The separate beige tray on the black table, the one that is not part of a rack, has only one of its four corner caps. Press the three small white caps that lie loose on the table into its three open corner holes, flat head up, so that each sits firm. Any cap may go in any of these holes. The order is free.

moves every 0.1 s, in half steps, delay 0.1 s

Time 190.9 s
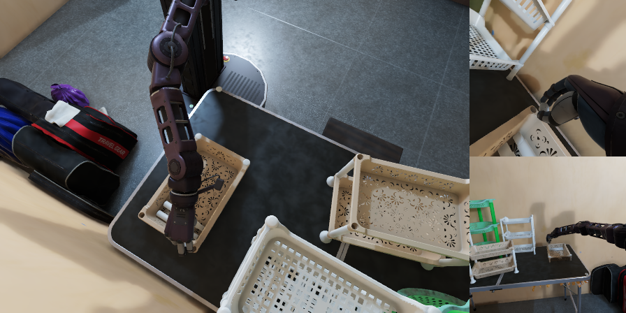C567 R471670265499593464490464407015t513525604i520552605m505554605r491535550l482534545e458621366

R508504500
R508504500
R508502500
R508502500
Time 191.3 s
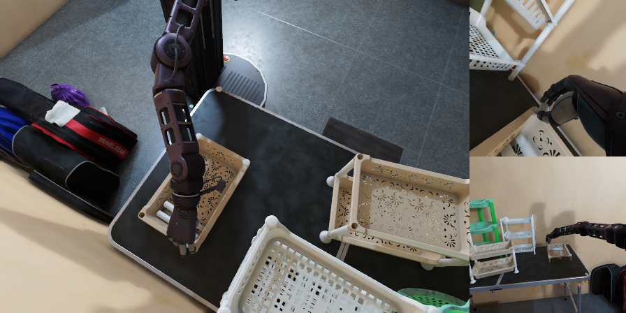C567 R472671264499593464490464407015t513525604i520552605m505554605r491535550l482534545e460622366

R506502502
R503504503
R501504504
R501504504
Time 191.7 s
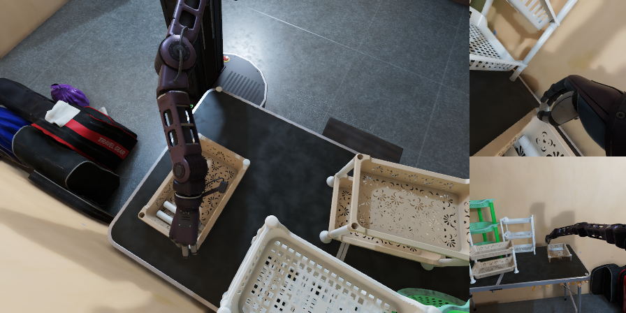C567 R473672264499593464490464407015t513525604i520552605m505554605r491535550l482534545e462623365

R501504504
R501504504
hold
Rt502505499m500499500
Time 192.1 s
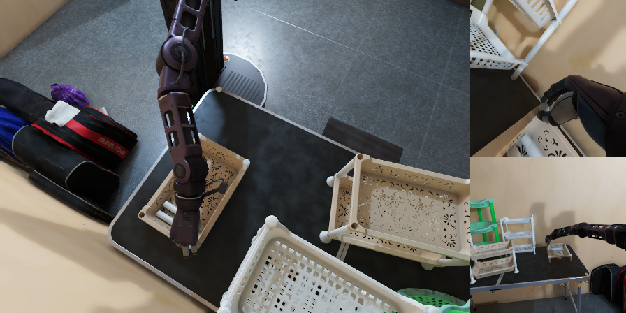C567 R473674264499593464490464407015t513525604i520552605m505554605r491535550l482534545e463624365

hold
R501498504r500500501l501500501
hold
hold
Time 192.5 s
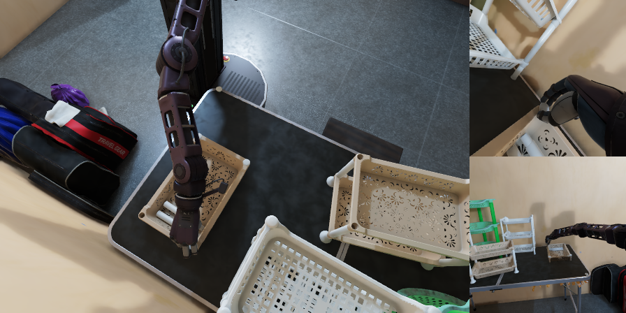C567 R473674264499593464490464407015t513525605i520552605m505554605r491535550l482534545e463624365

hold
R502498507
hold
hold
